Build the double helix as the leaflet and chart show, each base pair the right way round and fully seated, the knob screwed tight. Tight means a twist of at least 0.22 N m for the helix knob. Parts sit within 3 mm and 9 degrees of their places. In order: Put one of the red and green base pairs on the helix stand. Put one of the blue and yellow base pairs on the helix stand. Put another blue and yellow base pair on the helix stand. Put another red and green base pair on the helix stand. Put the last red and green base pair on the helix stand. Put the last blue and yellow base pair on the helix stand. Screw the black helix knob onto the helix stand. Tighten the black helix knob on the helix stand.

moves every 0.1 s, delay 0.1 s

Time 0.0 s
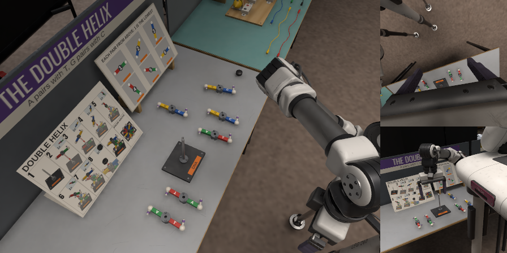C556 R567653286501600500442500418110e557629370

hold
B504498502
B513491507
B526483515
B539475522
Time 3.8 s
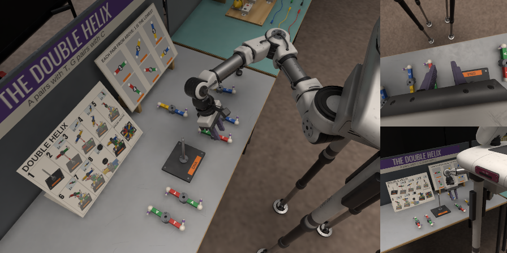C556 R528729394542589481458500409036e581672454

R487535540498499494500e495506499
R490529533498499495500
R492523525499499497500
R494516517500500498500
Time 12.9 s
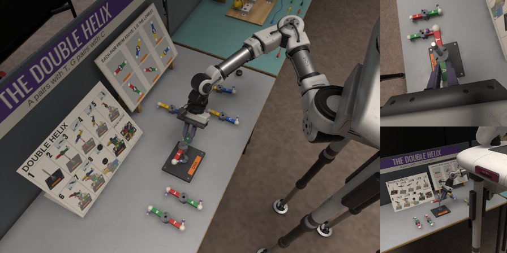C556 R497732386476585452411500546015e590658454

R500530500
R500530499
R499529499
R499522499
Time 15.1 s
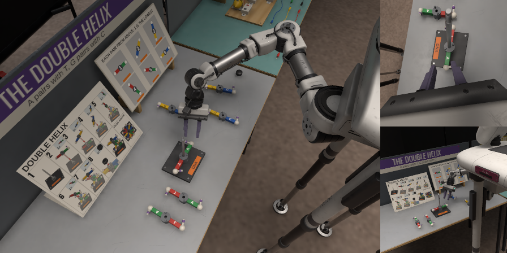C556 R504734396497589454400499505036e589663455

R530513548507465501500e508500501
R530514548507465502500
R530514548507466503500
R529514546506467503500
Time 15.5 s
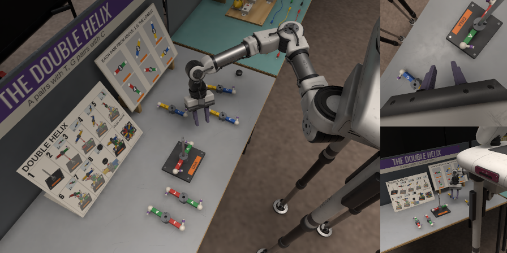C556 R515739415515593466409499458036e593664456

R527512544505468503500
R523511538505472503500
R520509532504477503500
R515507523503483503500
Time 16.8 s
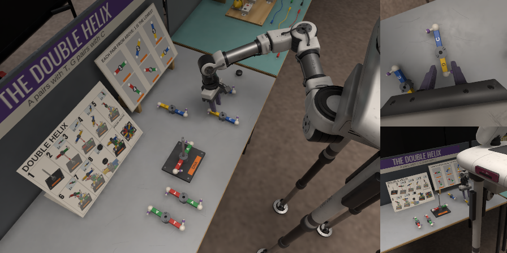C556 R531748440522597487450500413036e605666456

R501524502500501500500
R500522501
R500519500
R500514500
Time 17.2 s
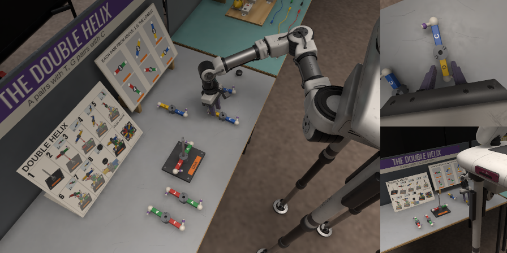C556 R531756440522597487449500414036e604670457

R501511500
hold
R500502500
hold
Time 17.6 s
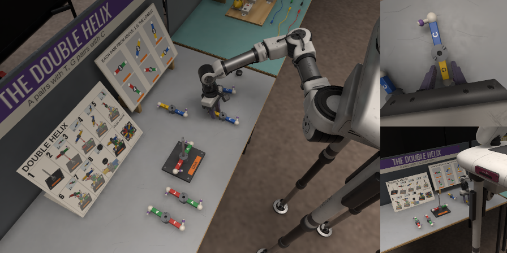C556 R531760440522597487449500414036e603672457

hold
R500500500500500500464
hold
hold
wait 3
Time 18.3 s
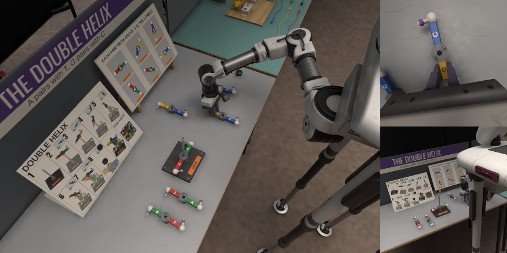C556 R532760440522597487449500414015e603672457

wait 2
R500493500
R500482500
R496469494500503500500
R489460482500509500500
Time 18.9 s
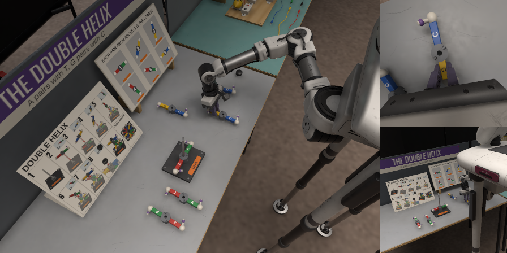C556 R531755440522597487449500414015e604669457

R482456470500515499500
R477456461500519499500
R474458457499522500500
R472460454499523500500e477477494
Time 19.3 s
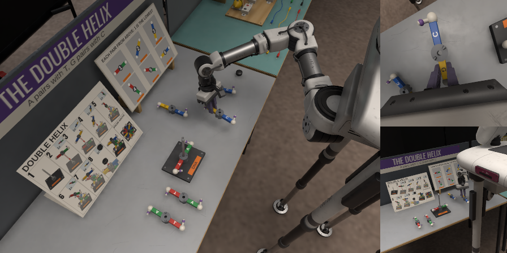C556 R525740430520597484435501424015e600662456

R472461454499523500500
R472461453500523500500
R473462455500523500500
R474464456499522500500
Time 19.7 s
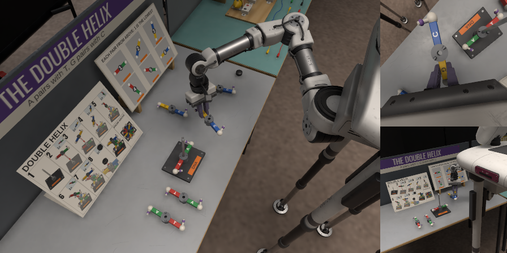C556 R512722409513597478412501452015e588650452

R477468461499520500500e478484490
R480472467499517500500e481495494
R484478474500514500500e484498495
R488484480500510500500
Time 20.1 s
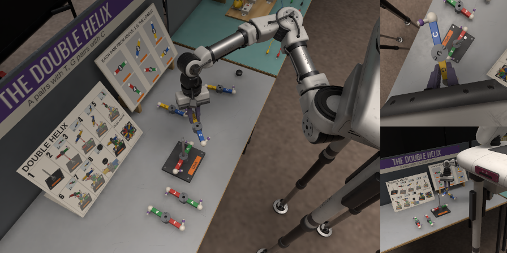C556 R504711395507597475403500474015e582646449

R492489487500506500500
hold
hold
hold
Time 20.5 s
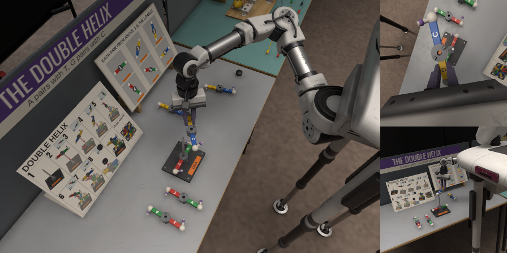C556 R501706389505597475401500484015e578645447

hold
R492502499498500500500
R485505497497501500500
R480506496496501500500
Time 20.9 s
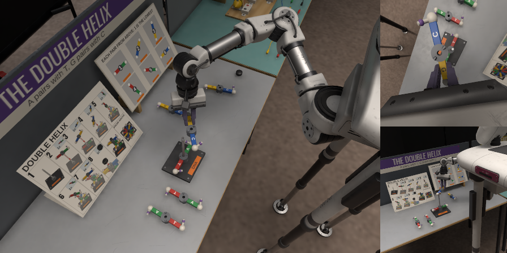C556 R500706389504596474401500484015e577645448

R482506496497500501500
R488506498
R496507499
R499508500
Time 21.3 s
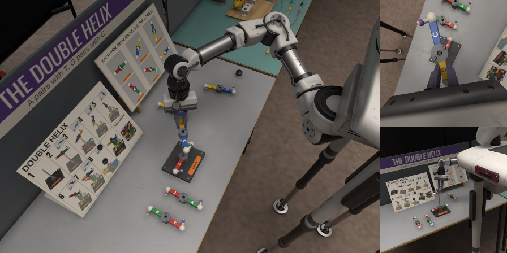C556 R493709388504595470401499484015e572649447

R500510500
R500511500
R500511500
R500511500
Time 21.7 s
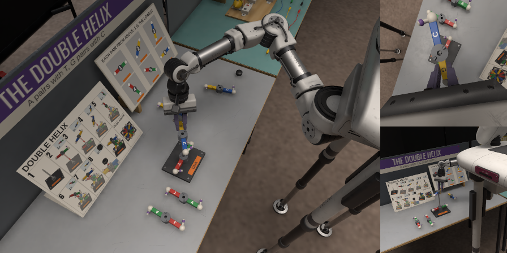C556 R493713388504595470401499484015e571652447

R500510500
R500506500
hold
hold
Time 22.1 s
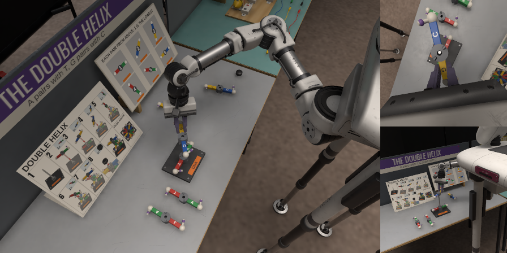C556 R493716388504595470401499484015e571653448

R500505500503501500500
R500512500505501501500
R500521500504500501500
R500526500
